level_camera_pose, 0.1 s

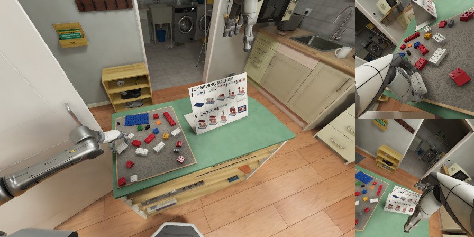R 168 145 443, 0 100 0, -11 0 99, 104, tips 9 -10 133, 25 112 135, 6 113 135, -11 113 131. L -320 688 412, 0 100 0, -59 0 -81, 57, tips 13 -14 134, 26 -88 135, 7 -88 135, -11 -44 65. Base. Camera 736, 0 74 67, 100 0 0
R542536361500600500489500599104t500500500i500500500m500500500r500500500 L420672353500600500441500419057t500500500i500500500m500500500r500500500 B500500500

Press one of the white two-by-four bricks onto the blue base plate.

L420669365500600500456500410043t503461490i498520497m499521495r500500498
